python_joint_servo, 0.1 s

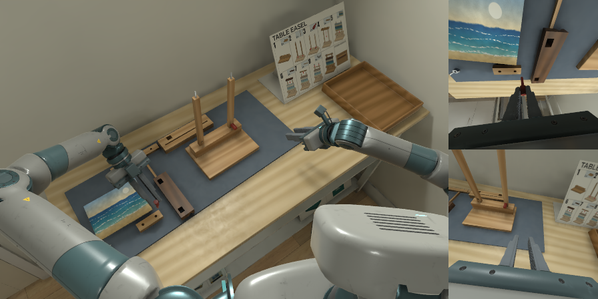R joints 52 45 -62 121 -140 67 -141, 653 -141 170, 60 34 -72, 50 -86 1, 26. L joints 93 56 -124 88 -48 75 -123, 486 348 107, -46 -43 -78, 67 -74 2, 15. Torso joints 772. Base. Camera 9 172 1061, 56 -6 -82, -12 -99 -1
right.servo_j([0.904, 0.787, -1.073, 2.106, -2.437, 1.172, -2.467])
right.gripper.move(0.026)
left.servo_j([1.630, 0.969, -2.167, 1.533, -0.836, 1.311, -2.153])
left.gripper.move(0.015)
torso.move(0.772)
base.move(0.000, 0.000, 0.000)

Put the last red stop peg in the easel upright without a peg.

right.servo_j([0.895, 0.787, -1.076, 2.100, -2.446, 1.162, -2.468])
left.servo_j([1.735, 0.926, -2.145, 1.800, -1.195, 1.087, -1.798])
left.gripper.move(0.000)
torso.move(0.777)
